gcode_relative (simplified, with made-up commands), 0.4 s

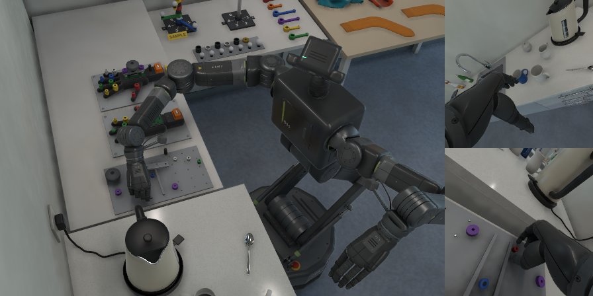R 613 -143 875, 2 5 -100, 32 95 5, 14, tips 15 27 124, 16 67 125, 7 43 74, -10 40 66, -22 39 59. L 353 504 1199, 0 0 -100, -100 0 0, 96, tips 15 12 123, 21 -106 124, 4 -106 125, -13 -107 122, -28 -104 102. Base. Camera 914 705 2250, -37 -50 -78, -83 55 4

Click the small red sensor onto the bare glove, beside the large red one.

T1 G91 G1 X0.3 Y0.0 Z-1.5 A0.0 B0.0 C0.0 S7.8
T1 M100 (thumb) -0.2 5.2 0.0
T1 M100 (index) 0.1 -3.5 -0.5
